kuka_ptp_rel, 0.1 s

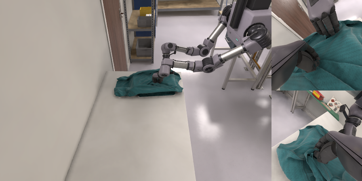R joints 29 -13 79 26 -102 -75, 535 -67 890, 0 0 -100, 3 100 0, 0, tips 15 48 118, 22 60 124, 5 60 124, -12 58 121, -31 59 109. L joints 42 -13 55 23 -80 -63, 625 50 877, 0 0 -100, -35 94 0, 0, tips 15 -47 120, 21 -57 124, 5 -57 124, -12 -55 122, -30 -56 110. Torso joints 504. Base. Camera 793 1221 1868, 3 -74 -67, -100 2 -6

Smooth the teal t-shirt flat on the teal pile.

R: PTP_REL {A1 0.06, A2 0.12, A3 -0.01, A4 0.37, A5 -0.08, A6 0.13}
R: SET_middle({middle_x 0.0, middle_y -1.4, middle_z -0.1})
R: SET_ring({ring_x 0.2, ring_y -1.2, ring_z 0.0})
L: PTP_REL {A1 0.01, A2 -0.01, A3 0.07, A4 -0.01, A5 -0.07, A6 0.04}
L: SET_index({index_x 0.0, index_y 0.9, index_z 0.1})
L: SET_little({little_x 0.2, little_y 1.1, little_z 0.0})
